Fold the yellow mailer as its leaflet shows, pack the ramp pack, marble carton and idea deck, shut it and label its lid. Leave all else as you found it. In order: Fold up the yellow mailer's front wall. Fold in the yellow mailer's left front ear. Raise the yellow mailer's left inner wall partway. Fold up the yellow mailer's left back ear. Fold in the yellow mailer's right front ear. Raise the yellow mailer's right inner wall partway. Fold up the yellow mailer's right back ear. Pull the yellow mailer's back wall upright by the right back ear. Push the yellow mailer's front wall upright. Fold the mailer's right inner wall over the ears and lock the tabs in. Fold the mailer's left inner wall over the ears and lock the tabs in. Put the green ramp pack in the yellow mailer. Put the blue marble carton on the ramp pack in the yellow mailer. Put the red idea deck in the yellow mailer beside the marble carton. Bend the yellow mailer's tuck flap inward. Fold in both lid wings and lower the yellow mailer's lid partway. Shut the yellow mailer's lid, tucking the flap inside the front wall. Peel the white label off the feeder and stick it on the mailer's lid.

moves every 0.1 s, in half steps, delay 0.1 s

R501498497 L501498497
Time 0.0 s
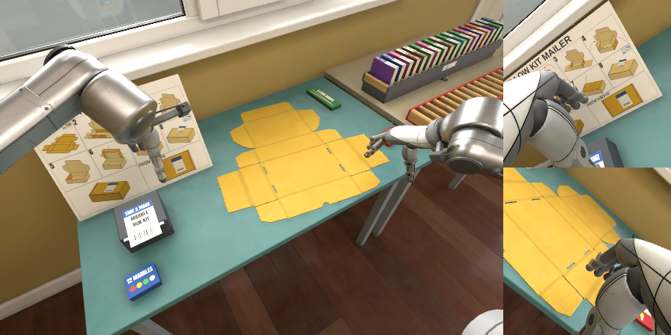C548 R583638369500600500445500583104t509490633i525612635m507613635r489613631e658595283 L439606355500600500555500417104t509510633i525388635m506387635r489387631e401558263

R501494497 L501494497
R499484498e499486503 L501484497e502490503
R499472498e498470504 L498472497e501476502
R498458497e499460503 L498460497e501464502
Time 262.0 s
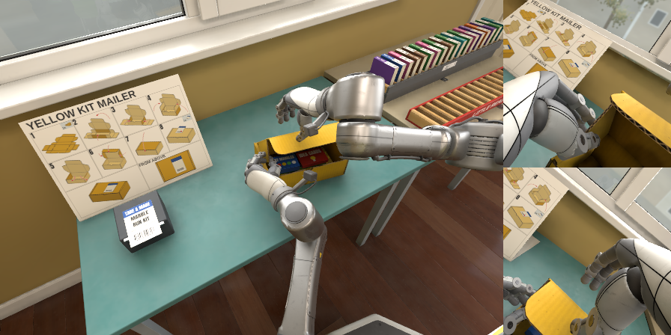C548 R519612381487596524452473584050t513517634i525584635m507584636r488584631e617610353 L502637379516535592596518477002t517460634i526440636m507444634r488438630e505648245

R501538502493500497500
R499538506492498496500
R499534513492500496500
R496532519
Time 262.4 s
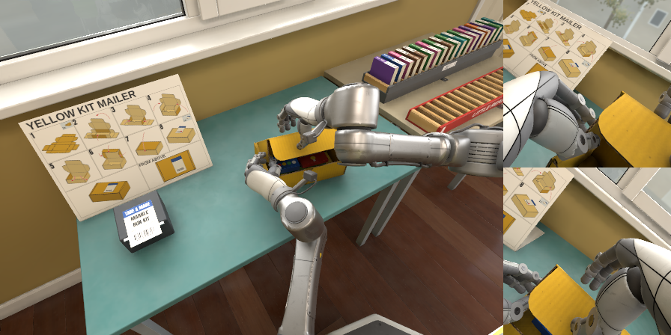C548 R520620381489597519452478585049t513519634i525584635m507584636r488584631e619612352 L502637379516535592596518477002t517460634i526440636m507444634r488438630e505648245

R494528523501500502500
R495524528504500502500e509498503
R495520532507500503500
R494512541508500504500
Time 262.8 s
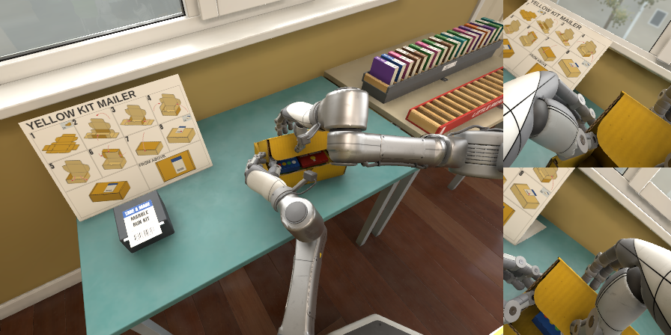C548 R518625386490598518452479585052t513516634i525584635m507584636r488584631e619613351 L502637379516535592596518477002t517460634i526440636m507444634r488438630e505648245

R496506527t501504500 Lt503490497
R503500498501500502500 Lt503490497
R509494474504500502500t501506500 Lt503490497
R512488465513500508500t501506500 Lt503490497
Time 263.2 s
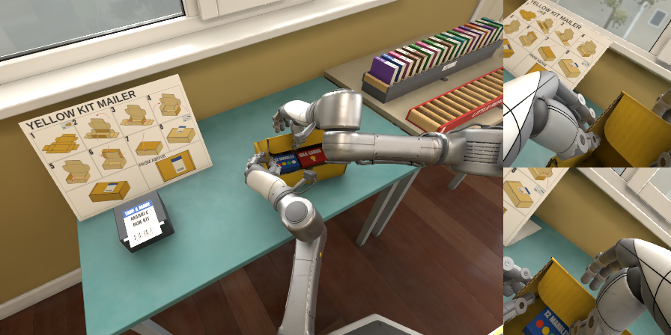C548 R517627390488597520452477585053t513515634i525584635m507584636r488584631e620612352 L502637379516535592596518477002t517460634i526440636m507444634r488438630e505648245

R511486470517500510500t501506500 Lt503490497
R508492483 Lt503490497
Lt503490497
R500498500t501505499i500499500 Lt503490497
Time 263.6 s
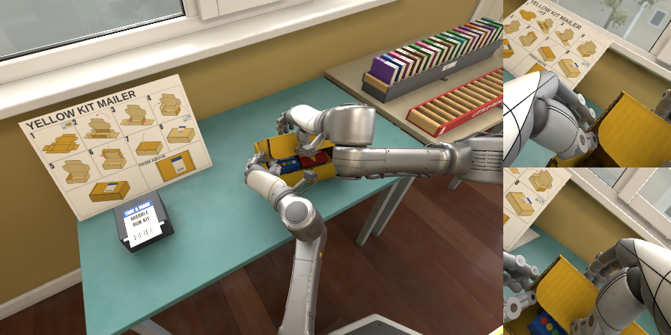C548 R519625385484595528454468583051t513517634i525585635m507584636r488584631e623616349 L502637379516535592596518477002t517460634i526440636m507444634r488438630e505648245

Lt503490497
Lt502495499i498505498
Ri501498500 Lt500501500i500501500
Li500499500m500499500r500499500
L502498499
Ri500498500 Lt500501500i500500499m500498500r500498500
Li500499500m500498500r500498500
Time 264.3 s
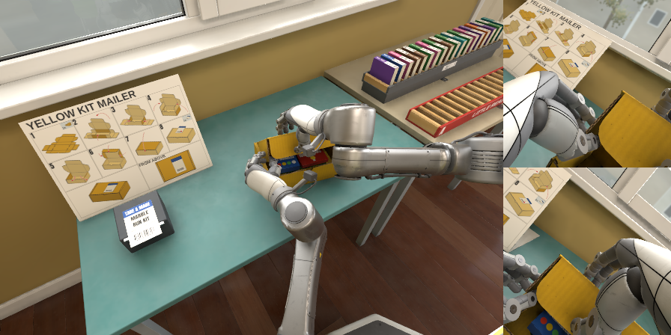C548 R519625385484595528454468583050t513518634i525584635m507584636r488584631e622616349 L502637379516535592596518476005t516462635i526438636m507443634r488437630e505648245

Lt499505500i500495500m500494501r500495500
Lt499507500i500490499m500490501r500491501
Rt501503500i499497500 Lt498510500i499489499m500487501r500489501
Lt499509500i499491500m500488501r500489500
Lr500494500
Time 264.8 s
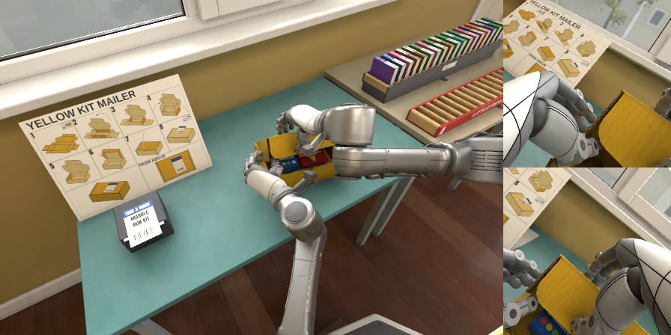C548 R519625385484595528454468583050t513519634i525585636m507584636r488584631e622616349 L502637379516535592595518476023t515469635i526429635m507432635r488428631e505648245

Lt500502499m500496500r500498500
Ri500497500 Lr500501500
Lr500502500
Rt500503501i500496500
hold
Ri500496499 L502496499
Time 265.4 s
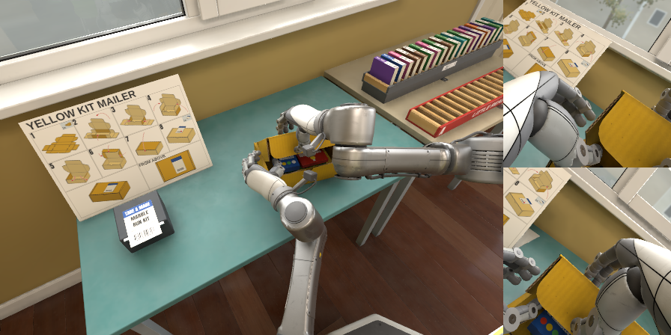C548 R519625385484595528454468583050t513518634i525584636m507584636r488584631e622616349 L502637379516535592595518476034t515474634i525424636m507424635r488423631e505648245

hold
Rt500502499
hold
L503496483
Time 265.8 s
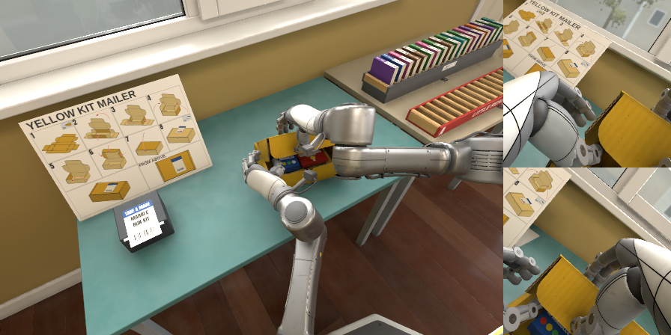C548 R519625385484595528454468583049t513519635i525584635m507584636r488584631e622616350 L502637379516535592595518476034t515474634i525424636m507424635r488424631e505648245

L508496458
L509496438e499502445
L503496430e493498437
R502504496504500502500t500502500 L479496437499500503500e480492439
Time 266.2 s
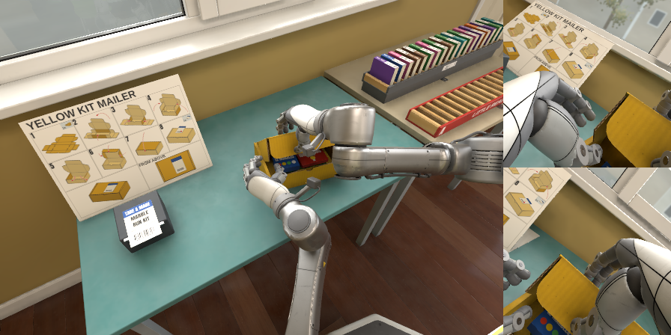C548 R519625385484595528454468583050t513518634i525584635m507584636r488584631e622616349 L503636372516535592595518476034t515474634i525424636m507424635r488424631e505649238

R504510492509500503500 L443498452500502507500e457484447
R505516489512500507500i500496500 L430494468498502516500e442480462
R505520487512500507500 L446490481495502525500e445480479
R507524486516500509500 L468488488492502534500e454482493
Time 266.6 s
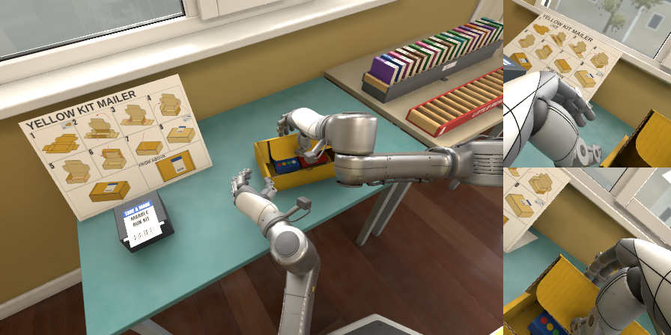C548 R519627384482593533455462581050t513518634i525584635m507584636r488584631e624618348 L494636361515537592594523475034t515474634i525424636m507424635r488424631e498646226

R509528484520500511500 L479488495492502537500e460484498
R507530486521500513500 L485488496493502536500e464486500
R507532488520500511500 L486486497493502536500
R505530489e518514488 L487488499493504536500
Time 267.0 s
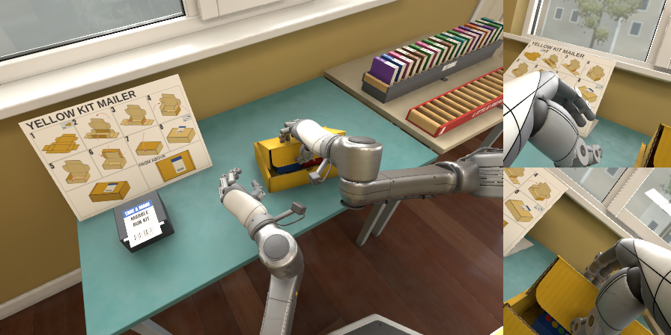C548 R520632381475586544458449575050t513518634i525584635m507584636r488584631e629623344 L488634360506545589585544472034t515474634i525424636m507424635r488424631e489642225

R503526493500500500500 L489488498493504536500
R503520498495500496500 L488488496493502536500
Rt500502499 L488488496493502536500e465482502
L489490498492504537500e461478503
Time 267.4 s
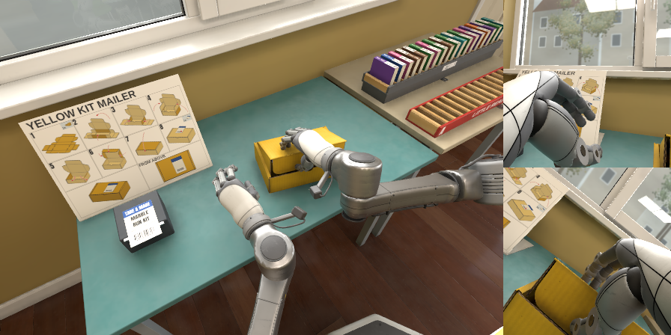C548 R520636380474584547459446574050t513517634i525583635m507584636r488584631e631625342 L484632359495550587570564468034t515474634i525424636m507424635r488424631e482639225

L489490498492504537500e463478503
Rt501504500 L489488498493502536500e468480503
L489488498493502536500e468478503
L489488498493504536500e467478501
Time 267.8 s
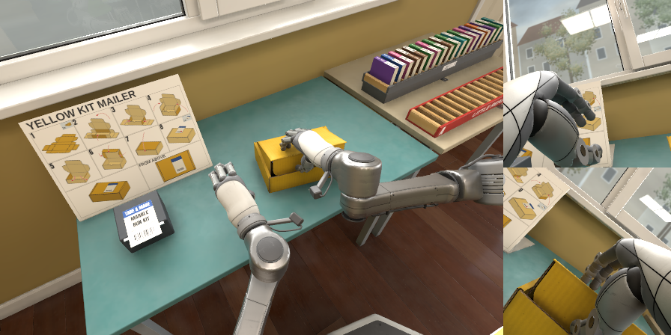C548 R520637380474585547459447574051t513516634i525583635m507584636r488584631e631625342 L481630358483552584550578462034t515474634i525424636m507424635r488424631e475634225

Ri499497500 L489490498493504536500e467476501
Rt501504500 L492492498495502528500
Ri499498500 L497494499497502514500
Rt501505500
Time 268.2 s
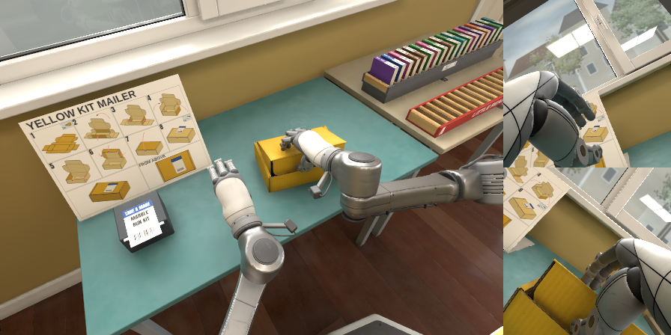C548 R520637380474585546459447574051t513517634i525583635m507584636r488584631e631625342 L478628358472550582529586457034t515474634i525424636m507424635r488424631e469630225

hold
Ri500497500
Lt500501501i500498500m500501500
Lt499508502i499489502m499509496r500506498
Ri500497500 Lt497521502i496477502m499521477r500520485
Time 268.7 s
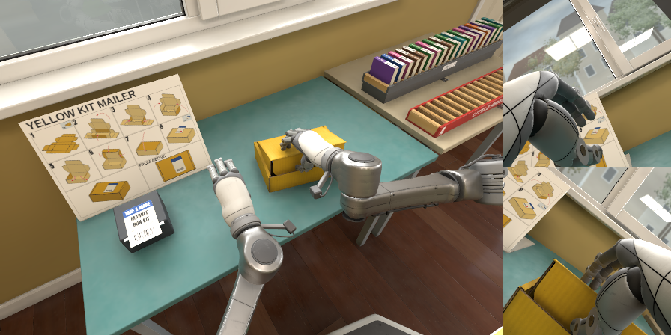C548 R520637380474585546458447574050t513518634i525584636m507584636r488584631e631625342 L478628358472550582528586457036t514476634i525422636m507425635r488424631e468629225

Lt495529500i495471499m500526457r500532464
Lt496526497i494477496m500516457r500523454
Lm501505473r501510464
Li497496498m501501489r501499481
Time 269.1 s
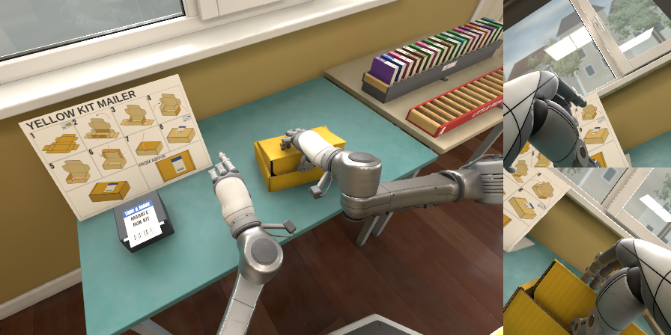C548 R520637380474585546458447574050t513518634i525584636m507584636r488584631e631625342 L478628358472550582528586457066t510504635i519392636m506453592r488456593e468629225

Ri500496499 L502498499m500500496r501500491
Lm500500498r500500495
R503500501496500498500 L488494482496500501500t501494501i500501500
R507500500488502493500 L463488453491498501500t502490501i500504500
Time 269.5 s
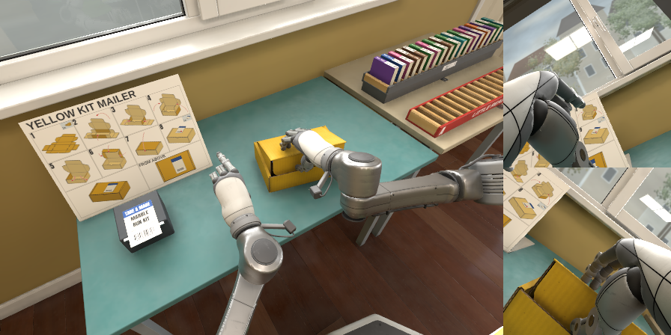C548 R521637380474585546458447574050t513518634i525584635m507584636r488584631e631625342 L478628358472550582528586457071t509510633i517393636m506453580r489457572e468629225

R510500500482504491500i500496500 L444482432487498502500t502489500i500506499e454442432
R510500500480504489500m500499499 L437482425484500501500t502490500i500504498e448426427
R509500499480504489500 L438484426486500500500t502490500i500503498e457422426
R508504494478504489500 L437490425488498501500t502490500i500505499e468424425
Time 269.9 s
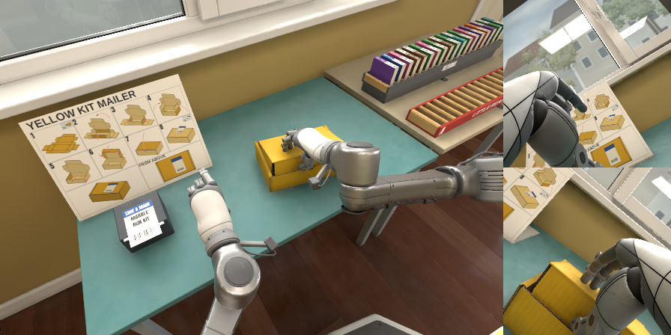C548 R522637380481591536457459581048t513520634i526583635m507584635r488584631e629624343 L465625344471558576527581448052t511496634i517402636m506453580r489457572e460619212

R507504493478504489500t500501500 L438496424492496503500t502489500i500508500e483432425
R506506491477504487500t500497500i499497500 L438504424495494503500t502489500i500510500e495442426
R506508491474506486500 L439510425498494504500t502490500i500510500e509454428
R504514492468508485500 L438518426502494506500t501492500i499510500e520466433
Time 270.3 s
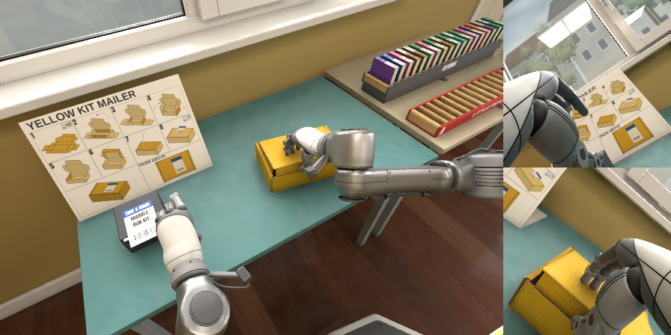C548 R523639378490597521457477587048t514520634i525583635m507584635r488584631e625623344 L452626328469562572528578445034t513482634i517412635m506453580r489457572e456604195

R502516496472508488500 L438524426505492507500t501494500i500510500e524472440
R502516499484504491500t500499500m500500501 L439528425506492505500t499501500i500504500e518468449
R511492502495500496500e502484518 L446530445505494504500t501486497i502517497m500500498r500500497e509478470
R526446506499496498500e515470533 L453532477502496503500t500501500i500502500m500500501r500500499
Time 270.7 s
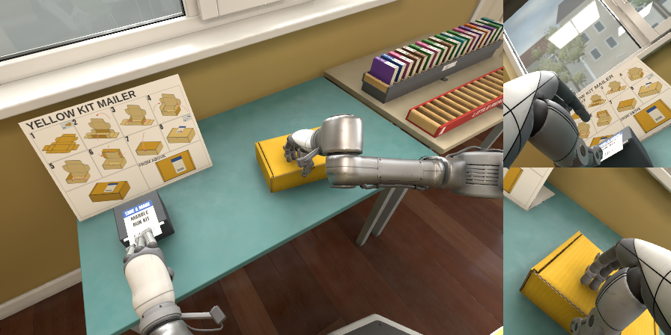C548 R524642376498600505459495591048t513518634i525582635m507584635r488584631e620621344 L439631312463559572527581448023t514476634i517422635m506453580r489457571e460596182

R542424520497488499500i500502500e533464541 L462532509t500501501i499499501m500500501r500500501
R558438535497476499500 L474528525501498502500
R566460544496466498500i500503500 L486520526
R568472546496462498500 L497508514
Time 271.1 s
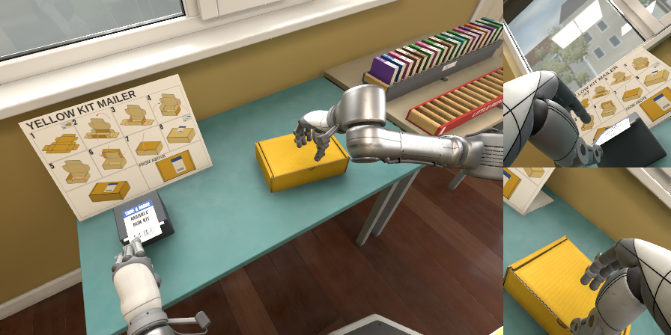C548 R533630382498600504449496586049t513518634i525583635m507584636r488584631e628615351 L431638314461557573527582450020t514475634i516424636m507453580r489457572e459597185

R568476546496462498500
R568478546496462498500 L501496497
R554482536497470499500
R527490518
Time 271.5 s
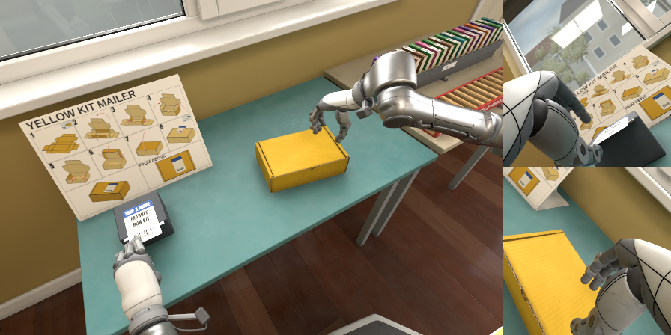C548 R547626391500600501427500568050t513518634i525584635m507584636r488584631e645609357 L431638315461557572527582450020t514475634i516424636m507453580r489457572e459599186

hold
R501498497500500500500
hold
hold
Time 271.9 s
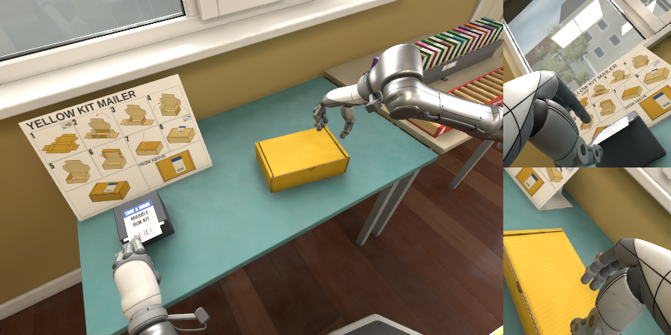C548 R549625393500600500424500566050t513518634i525584635m507584636r488584631e649607358 L430638315461557572527582450020t514475634i516424636m507453580r489457572e459599186

R503498501
L501500502t500498500i500503500
L500516517500502500500t501495500i500506500
L496530534t501495500i500506500
L492526542t501495500i500507500
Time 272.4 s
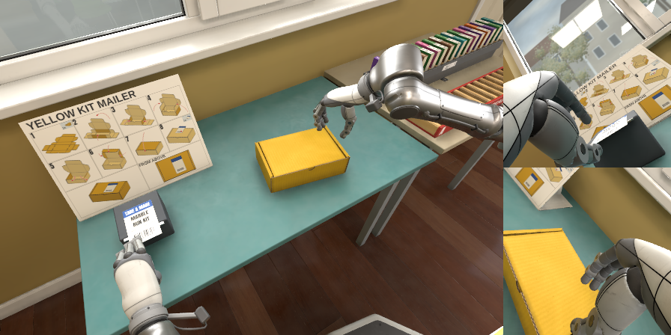C548 R549625393500600500425500566050t513518634i525584635m507584636r488584631e649607358 L430640317462557573527582450017t515473634i516427636m507453580r489457572e458600188

L487512538t501496500i501507500
L488502525t501496500i501507500
L493498514t501496500i501507500
L499498506t500496500i500507500
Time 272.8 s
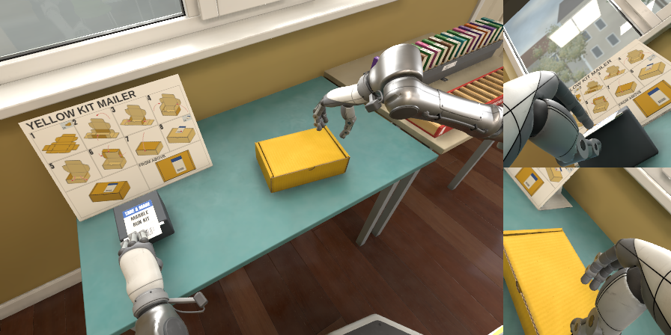C548 R549625393500600500425500566050t513518634i525584635m507584636r488584631e649607358 L428644325462557573527582450007t516467634i517435636m507453580r489457572e457605195

Lt501496500i501507499
Lt501496500
L502498499t501496500i500502499
Lt501496500
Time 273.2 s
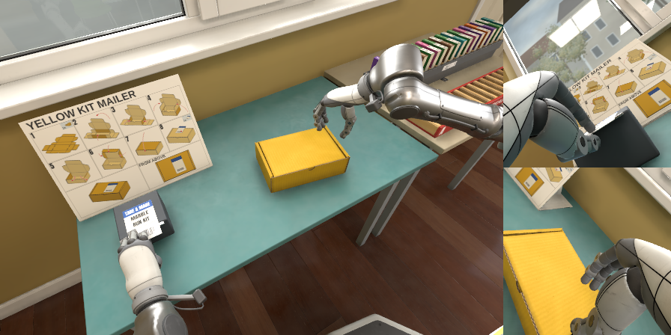C548 R549625393500600500425500566050t513518634i525584635m507584636r488584631e649607358 L427644326462557573527582450000t517462634i518441636m507453580r489457572e457605196

L500498500t501495500
Lt500496499i501507498m500500499r500500499
Lt500492497i502512496m500500497r500500497
Lt501487495i503516494m500500496
